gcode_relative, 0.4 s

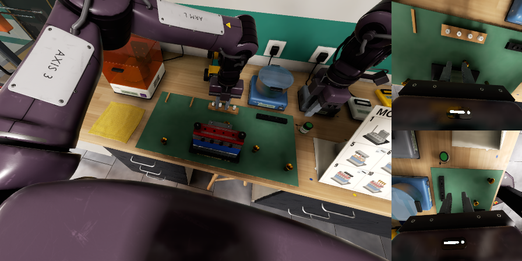R 531 -266 945, 0 0 -100, -99 -13 0, 24. L 537 14 873, 0 0 -100, 10 -99 0, 24. Base. Camera 122 15 1359, 49 13 -86, 24 -97 0

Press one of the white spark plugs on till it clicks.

T2 G91 G1 X34.3 Y20.8 Z-14.5 A-0.2 B-0.2 C38.8 S24.3
